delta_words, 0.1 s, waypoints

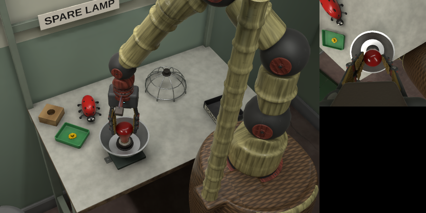R -76 1093 907, 0 100 -1, 100 0 -6, 58. Camera 1241, 3 74 68, 100 -4 0

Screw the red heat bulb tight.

R right 0 cw 27 tipright 1 close 3
